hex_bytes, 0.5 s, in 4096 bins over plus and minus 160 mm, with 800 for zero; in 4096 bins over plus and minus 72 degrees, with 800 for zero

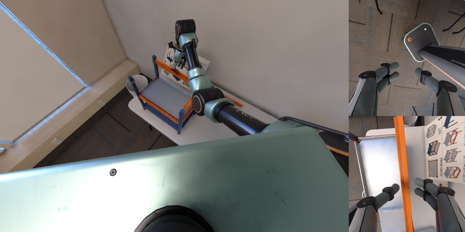R 23 522 557, -9 99 13, 63 -5 78, 30, tips 0 -24 145, 12 23 147, -12 24 146. L -250 722 -25, 8 100 -2, 89 -8 -46, 32, tips 0 25 145, 12 -24 147, -12 -24 146. Base. Camera 929, 0 91 41, 100 0 0

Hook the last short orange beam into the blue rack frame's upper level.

4C8BD77DA7B67E3AB2BF98008008008008008008008008008038047FF800800800BED800800800800800800800800800800800800
